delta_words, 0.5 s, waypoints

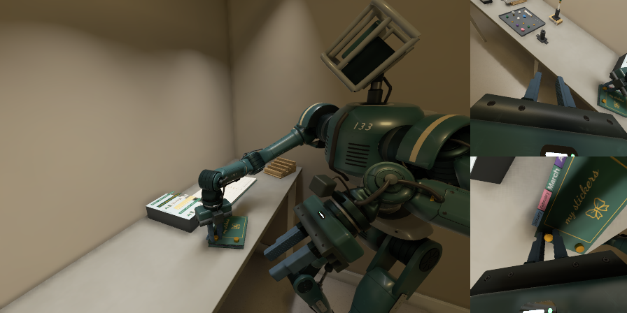R -88 479 598, 0 100 1, 88 0 48, 17. L 53 278 278, -80 60 -7, -9 -1 100, 30. Base. Camera 510, -2 31 95, 100 5 0

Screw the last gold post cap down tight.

R up 2 near 2 ccw 6 open 15 L right 0 tipaway 0 B500500501
